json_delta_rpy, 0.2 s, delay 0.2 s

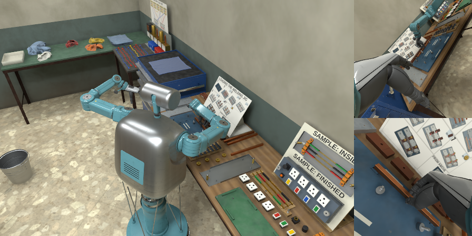R 567 -16 30, -15 5 -99, 89 -43 -15, 5, tips 16 35 124, 20 55 125, 7 55 125. L 386 439 180, 15 -21 -97, -56 79 -26, 96, tips 15 12 123, 21 -106 124, 4 -106 125. Base. Camera -764 -845 1198, 64 51 -57, 61 -79 -4

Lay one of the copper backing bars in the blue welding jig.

{"right": {"position": {"x": -2.1, "y": 1.4, "z": 0.0}, "rotation": {"roll": -2.2, "pitch": -4.5, "yaw": 0.0}, "grip": 0.00, "index": {"index_x": -0.2, "index_y": 0.3, "index_z": 0.9}}}
